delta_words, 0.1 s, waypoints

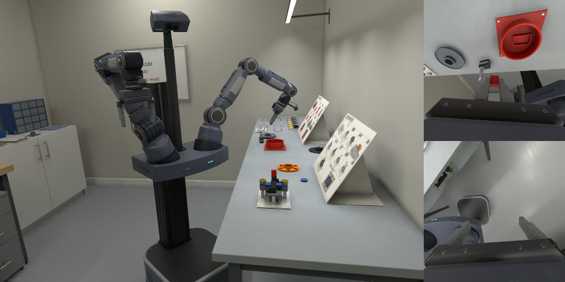R -291 182 1094, 0 100 0, -78 0 -63, 110. L 362 354 1824, -45 87 22, -43 1 -90, 19. Base. Camera 511, -1 25 97, 100 6 0

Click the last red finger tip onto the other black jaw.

R right 0 tipaway 0 L left 11 near 61 cw 6 close 19 B500501499
